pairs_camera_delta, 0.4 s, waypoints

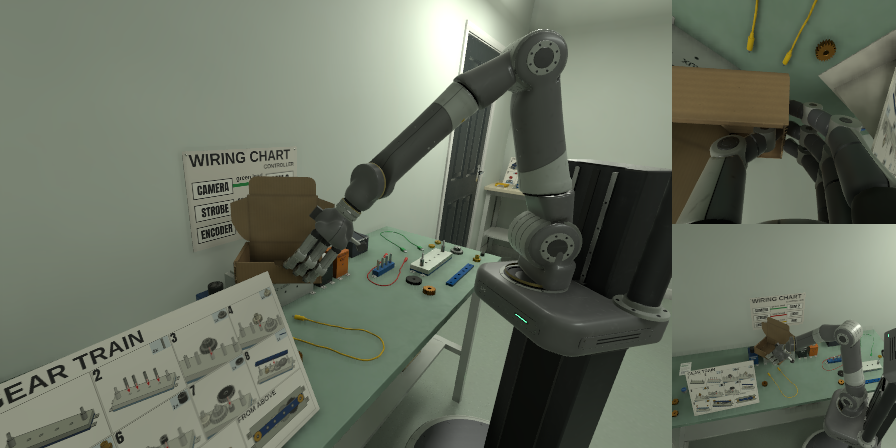R -91 108 788, -63 75 20, 6 31 -95, 0, tips 0 -11 175, 30 10 178, 0 10 178, -30 10 178. Base. Camera 563, 3 -95 -31

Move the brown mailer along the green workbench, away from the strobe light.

position x=-154 y=+7 z=-39 rotation rx=+1.1 ry=-14.5 rz=-6.3 grip=+1 thumb thumb_x=+0 thumb_y=+18 thumb_z=-9 index index_x=+0 index_y=-11 index_z=-4 middle middle_x=+0 middle_y=-11 middle_z=-4 ring ring_x=+0 ring_y=-9 ring_z=-4 | base forward=+0 left=+0 turn_left=+0.0
